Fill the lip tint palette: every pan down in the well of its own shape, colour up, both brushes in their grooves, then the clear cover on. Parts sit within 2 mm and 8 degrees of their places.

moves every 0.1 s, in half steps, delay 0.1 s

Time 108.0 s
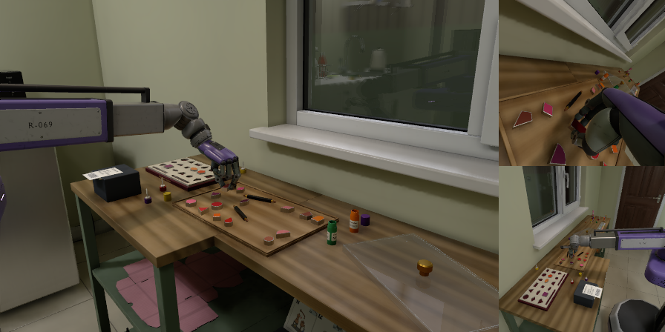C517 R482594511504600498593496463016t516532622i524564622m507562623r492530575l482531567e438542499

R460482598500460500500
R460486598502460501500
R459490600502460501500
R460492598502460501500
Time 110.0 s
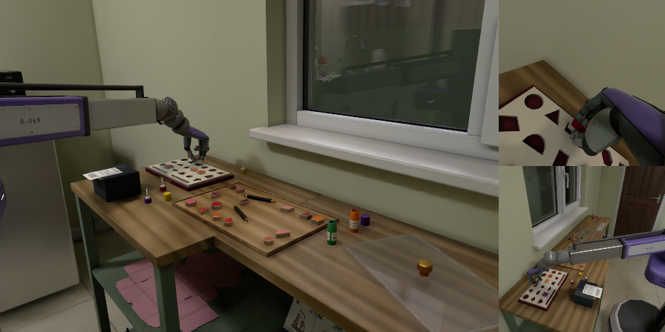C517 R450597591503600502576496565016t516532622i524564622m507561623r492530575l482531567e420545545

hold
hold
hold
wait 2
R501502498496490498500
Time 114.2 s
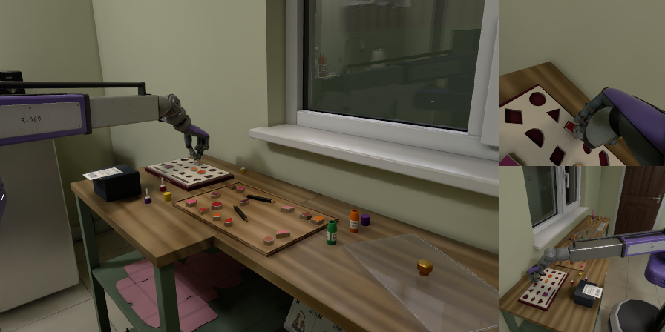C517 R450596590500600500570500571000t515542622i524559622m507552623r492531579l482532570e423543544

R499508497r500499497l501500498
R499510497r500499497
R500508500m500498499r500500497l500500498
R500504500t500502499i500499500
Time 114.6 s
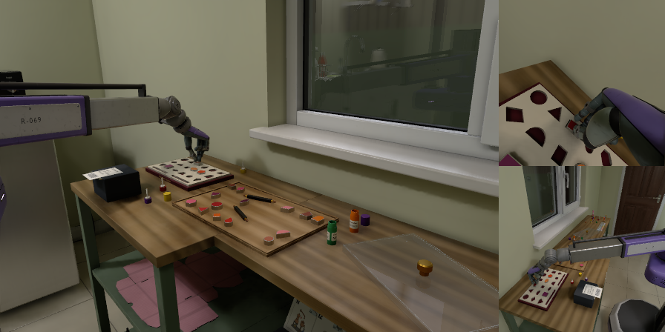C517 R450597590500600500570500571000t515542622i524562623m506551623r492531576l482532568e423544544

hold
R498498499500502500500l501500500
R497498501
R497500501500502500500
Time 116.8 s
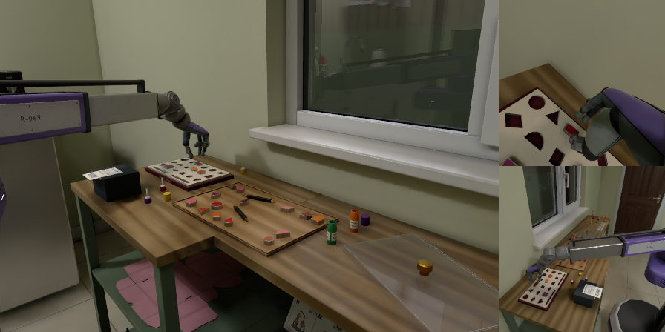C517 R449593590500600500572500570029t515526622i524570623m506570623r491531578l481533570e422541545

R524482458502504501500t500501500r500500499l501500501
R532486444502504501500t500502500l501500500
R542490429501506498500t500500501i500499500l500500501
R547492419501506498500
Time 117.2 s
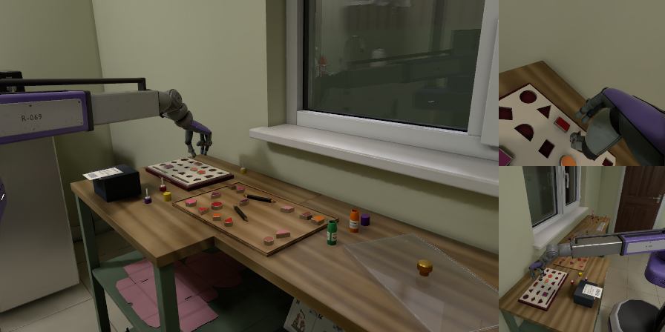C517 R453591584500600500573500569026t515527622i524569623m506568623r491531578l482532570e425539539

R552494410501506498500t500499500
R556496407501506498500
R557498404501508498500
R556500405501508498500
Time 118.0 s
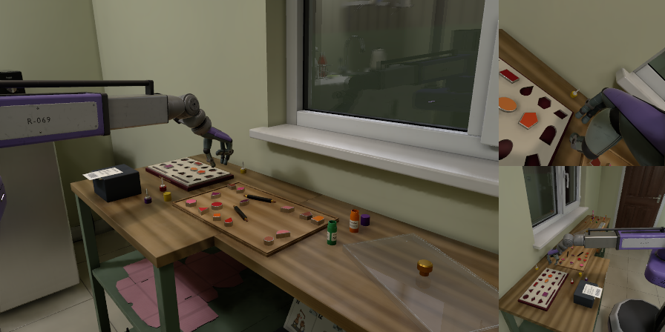C517 R475591549501600502579498561026t515527622i524568623m506568623r491531578l481532570e440539508

R542516425499506497500
R533518441
R523520460
R515520476500502500500
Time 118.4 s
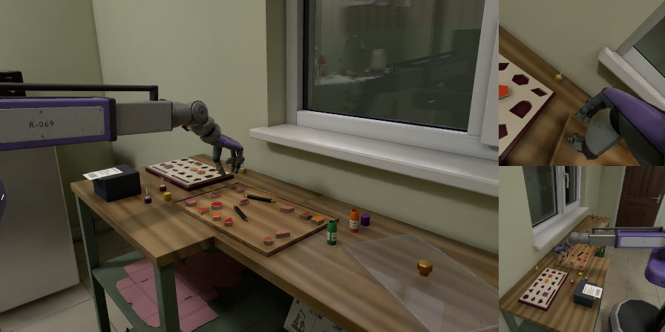C517 R483594535503600502581496559026t515527622i524568623m506568623r491531578l481532570e445542495

R506514489
hold
hold
hold
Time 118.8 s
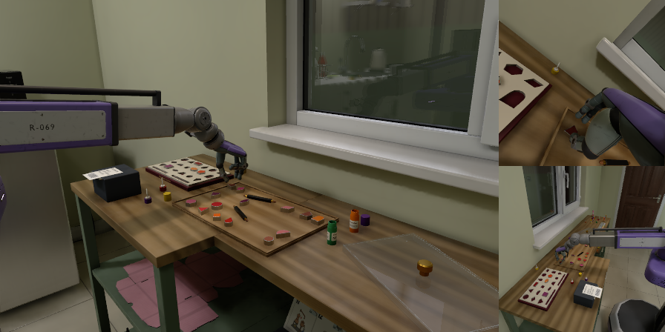C517 R485597532503600502581496558026t515527622i524568623m506568623r491531578l481532570e447545493

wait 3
R497506496
R497516496
R497522496
R499522497t500502500i500499500m500498500
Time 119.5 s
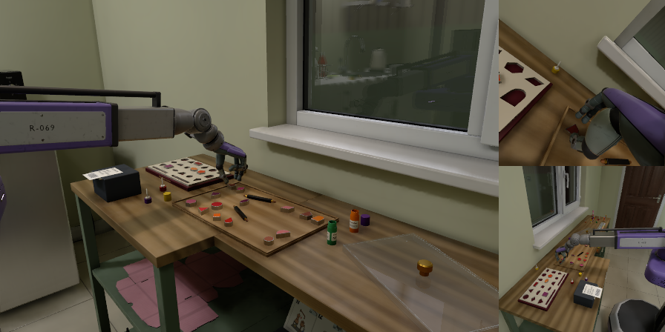C517 R485599532503600502582497558026t515527622i524568623m506568623r491531578l481532570e446546493

R499516497t500505500i500495500m500495500
R499510497m500495500
Rt500504500i500495500m500495500
Rt500504500i500495499m500495500
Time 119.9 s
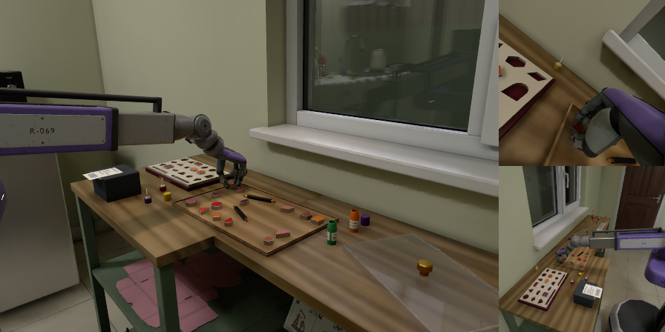C517 R485603532503600502582496558019t515530622i524565623m506564623r491531578l481532570e446549493

Rt500499500i500495499m500499500
hold
Rt500502499i500503500m500497499
Rt500505499r500499498l501500499
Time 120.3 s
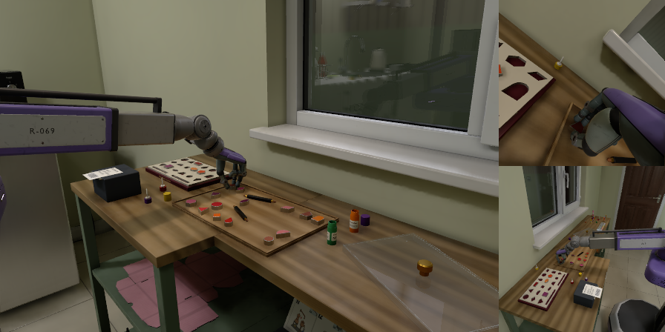C517 R485603532503600502582496558016t515530622i524560622m506562623r491531578l481532570e446549493

Ri499503500r500499497l501500498
Rt500504499
hold
R501492498r500500498l501500499
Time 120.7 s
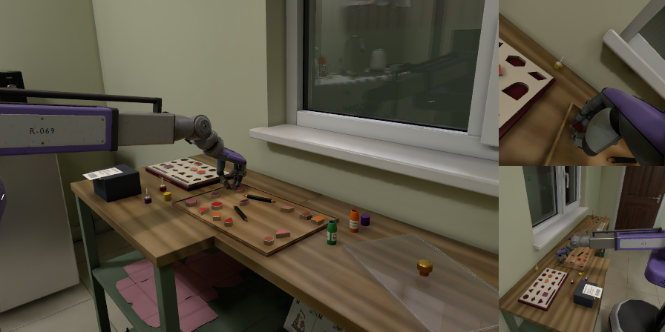C517 R485603532503600502582496558016t515532622i523563622m506562624r491531576l482532568e446549493

R501482498
R496468500501496498500
R486458504501486498500
R479456509500476500500
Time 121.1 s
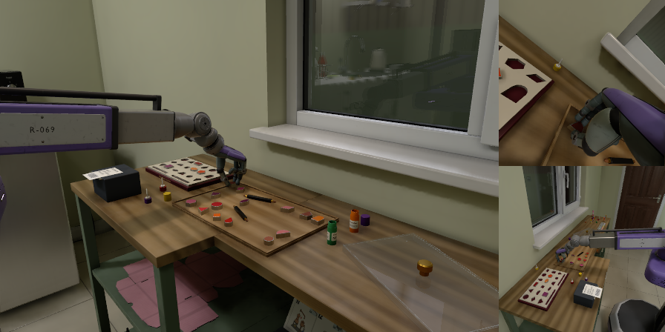C517 R485600532503600502581496558016t515532622i523563622m506562624r491531575l482532567e446547493

R472464515500468500500
R467476516500462500500
R464482517502458501500
R467486516502458501500
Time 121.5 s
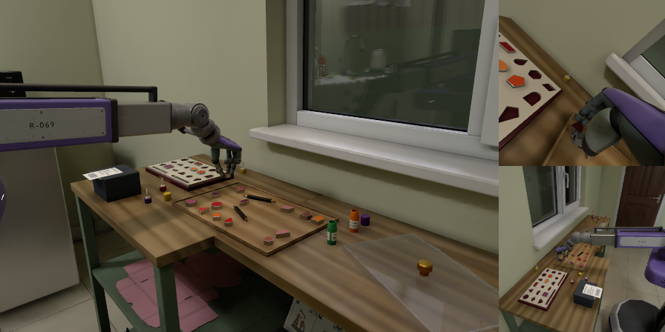C517 R479593535503600502568496573016t515532622i523563622m506562624r491531575l482532567e445542492

R467490516502460501500
R465492515502460501500
R464494517501460503500
R464496517499458502500
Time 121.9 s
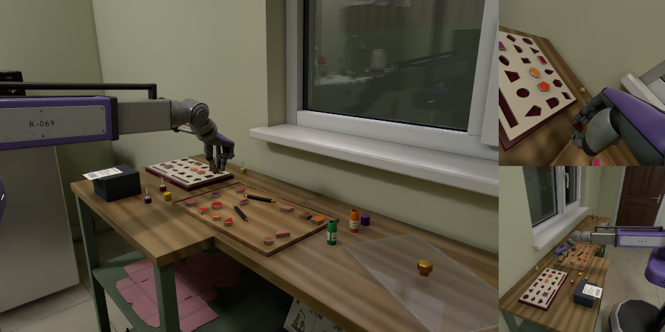C517 R473591538503600504546496589016t515532622i523563622m506562624r491531575l482532567e445540491

R466498518499458502500
R467500516502458501500
R467502516502460501500
R465504515502460501500
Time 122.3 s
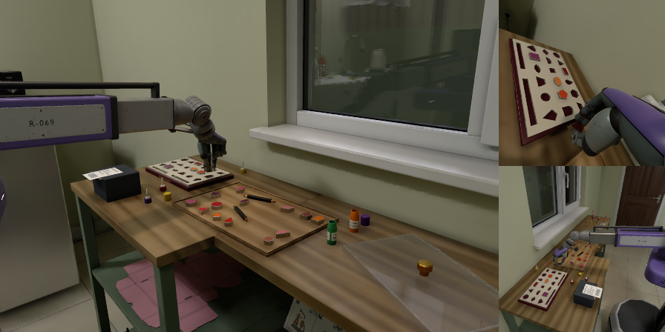C517 R466591542501600504519496598016t515532622i523563622m506562624r491531575l482532567e447540494

R464506517499460502500
R464508517499460502500
R466514518499460502500
R470520514502466501500
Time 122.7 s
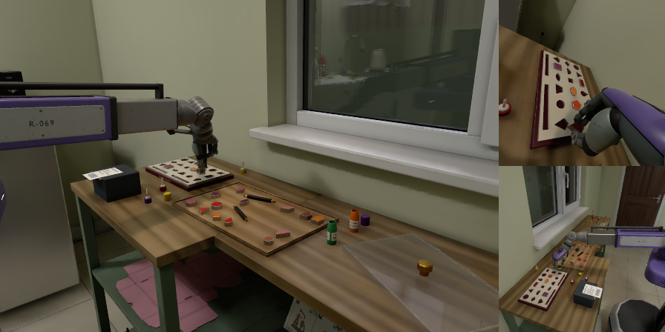C517 R459593546500600504492496600016t515532622i523563622m506562624r491531575l482532567e448541498

R482524509502478501500
R492520503
hold
R499502497
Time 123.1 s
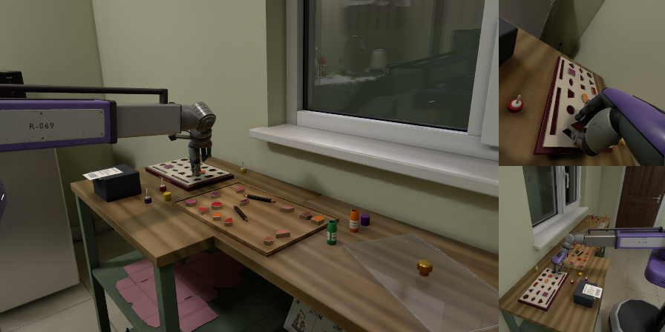C517 R455597548499600504476496597016t515532622i523563622m506562624r491531575l482532567e449545501

hold
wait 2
R499498497500498500500
hold
hold
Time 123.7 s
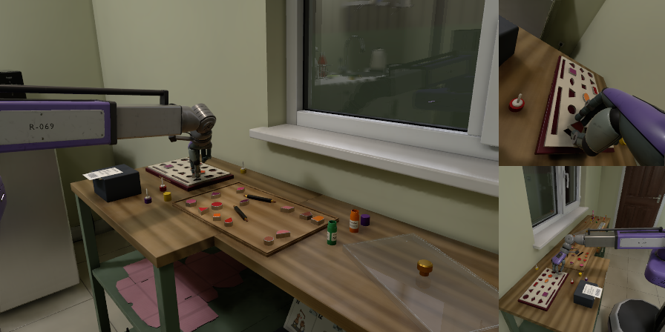C517 R455598548499600504475496597016t515532622i523563622m506562624r491531575l482532567e450545501

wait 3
R500500496500498500500
R501504494501494498500t500502500
R503508495t500501500m500499500
R502508496t500499500m500501500r500500501
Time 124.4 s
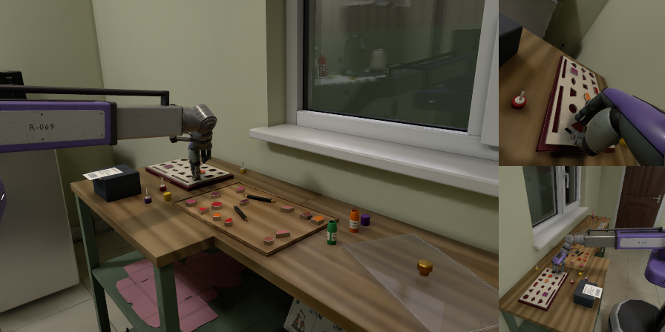C517 R455598547499600504473496596016t515531622i523563622m506562624r491531575l482532567e450546501

R499506497i500501500r500500501
R499504497t500499500i500502500m500501500r500500499
Rt500499500i500502500m500501500r500500499
Rt500498500i500502500m500502500
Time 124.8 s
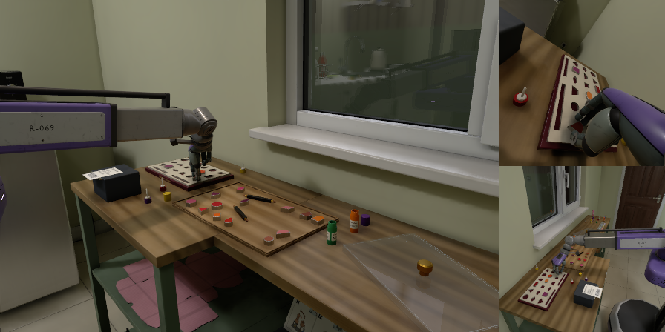C517 R455600547500600504473496596018t515530622i523564622m507563624r491531575l482532567e450547500

Ri500501500
Rt500497500i500499500
Ri500498500
Ri500498500
hold
Ri500499500
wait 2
R500484496
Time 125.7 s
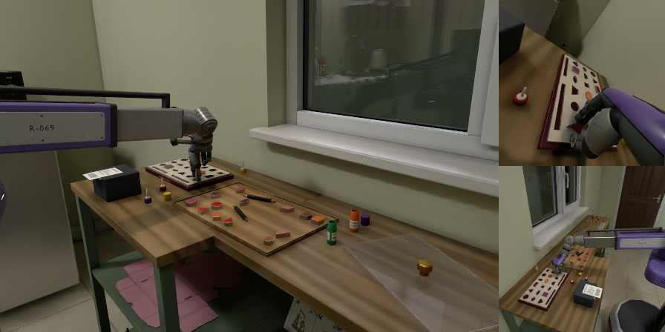C517 R455600547500600504473496596021t515528622i523563622m507565624r492531575l482532567e450547500

R506472489t500501500i500499500m500499500
R518466471i500501500m500501499r500500501l500500501
R531470451i500502500m500502499r500500502l500501502
R542474429m500502499
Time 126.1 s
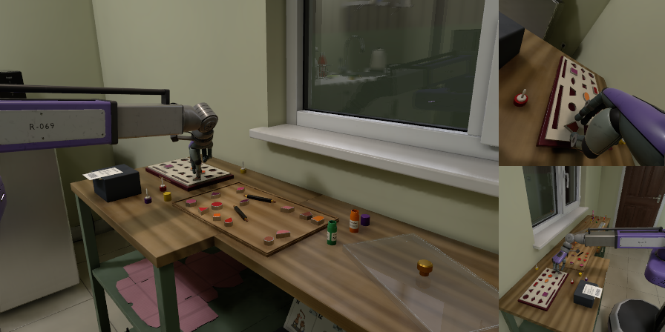C517 R457596545500600504473496596021t515528622i523563622m507565624r492531575l482532567e451544499

R551478416i501502501l500501502
R558482406r500500501
R560486403m500499500
R562490399500502500500l500500501
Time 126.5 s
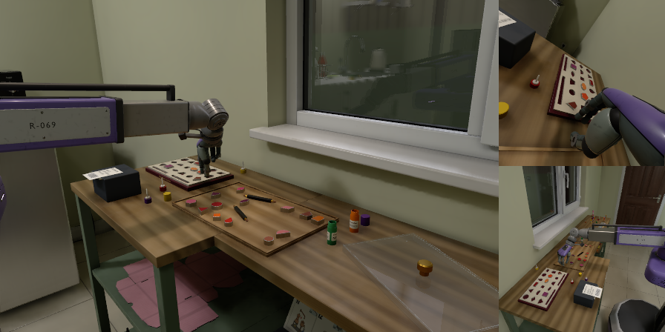C517 R466592530500600505473495596023t515529622i524566623m507567623r492531578l482532569e459541485

R561492401
R562494399l500500501
R561494401
R562496399
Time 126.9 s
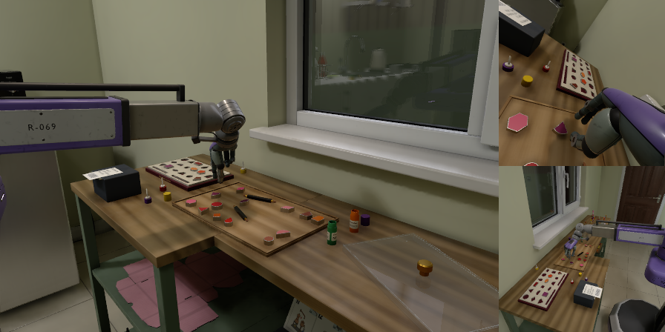C517 R478591512500600505474495596022t515529622i524566623m507566623r492531578l482532570e468540469

R561496401497500501500
R561498401
R562500399
R562502399500502500500
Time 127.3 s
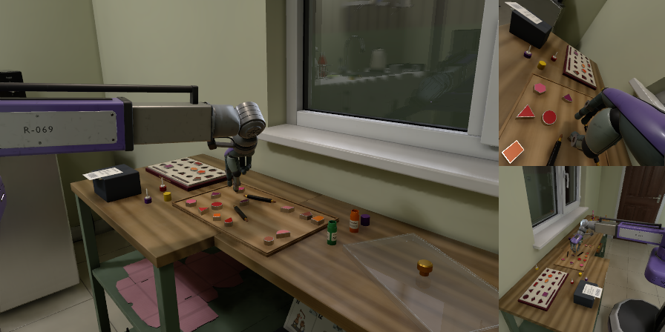C517 R490590492499600505474495596022t515529622i524566623m507566623r492531578l482532570e479539453

R561502401
R560504403
R561506401
R559510405497500501500
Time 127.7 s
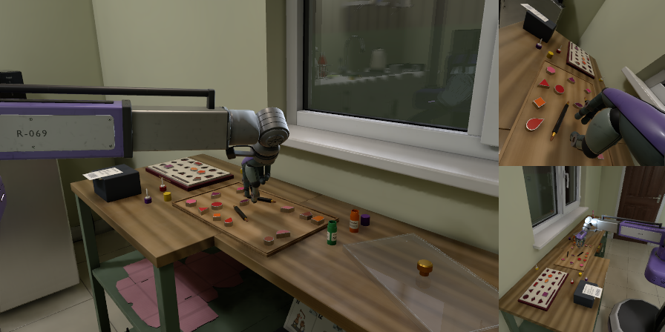C517 R502591473499600505475495597022t515529622i524566623m507566623r492531578l482532570e489540437

R556512410
R547514423
R539516435
R526518455
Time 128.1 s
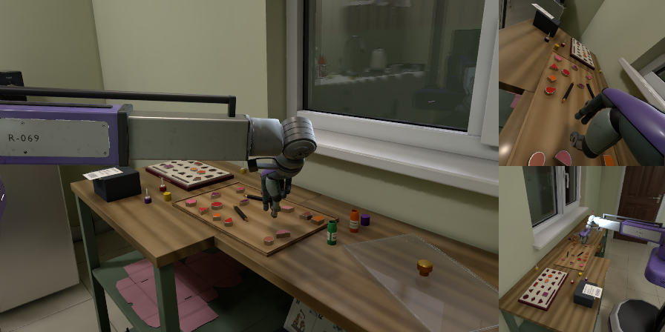C517 R513593456498600505475495597022t515529622i524566623m507566623r492531578l482532570e500542423

R514520473
R506514489
hold
hold
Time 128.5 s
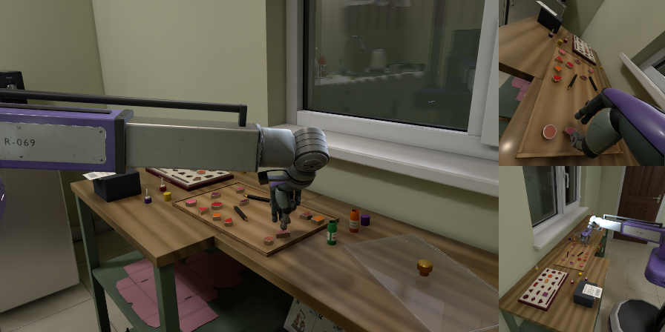C517 R517597450499600504475495597022t515529622i524566623m507566623r492531578l482532570e504545418

R498498499500502500500
hold
hold
hold
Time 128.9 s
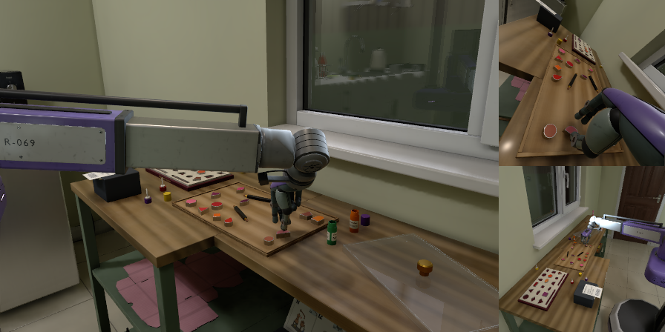C517 R517597450498600504475495597022t515529622i524566623m507566623r492531578l482532570e504545418

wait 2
R499506497
R500516496
R499522497
R499522497t500502500i500496499m500499500
R498516499t500505500i500493499m500495500
